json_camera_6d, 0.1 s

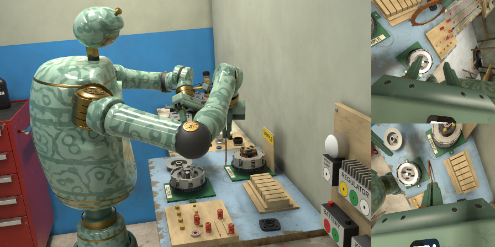R 132 34 1310, 4 80 59, 100 0 -8, 2. L 20 19 1414, 15 92 -37, -66 -19 -73, 53. Base. Camera 1519, -7 -95 -31
{"right": {"position": [0.132, 0.034, 1.310], "rotation": [0.064, -0.594, 0.802, 0.997, 0.005, -0.076], "gripper": 0.002}, "left": {"position": [0.020, 0.019, 1.414], "rotation": [0.739, -0.349, -0.576, -0.657, -0.187, -0.730], "gripper": 0.053}, "base": [0.000, 0.000, 0.000]}

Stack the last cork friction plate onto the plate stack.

{"right": {"position": [0.107, 0.035, 1.317], "rotation": [-0.364, -0.645, 0.672, 0.931, -0.260, 0.255], "gripper": 0.000}, "left": {"position": [0.020, 0.019, 1.414], "rotation": [0.740, -0.348, -0.575, -0.656, -0.186, -0.732], "gripper": 0.053}, "base": [0.000, 0.000, 0.000]}
